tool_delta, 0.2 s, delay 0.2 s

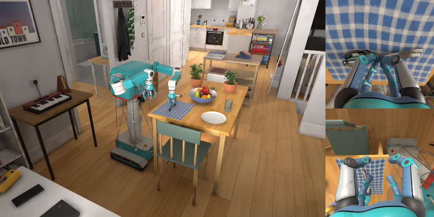R -117 734 1662, 0 100 0, -29 0 96, 55, tips 0 -34 123, 34 0 123, 0 34 123, -34 0 123. L 86 891 1841, -1 100 0, 34 0 -94, 1, tips 0 8 122, 9 0 122, 0 -7 121, -9 0 122. Base. Camera 931, 0 45 89, 100 1 0

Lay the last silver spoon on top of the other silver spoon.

R500500500500500500501i500500500m500500500r500500500 L500500503500500500499t500497499i495500497m500504498r506500497 B500500500
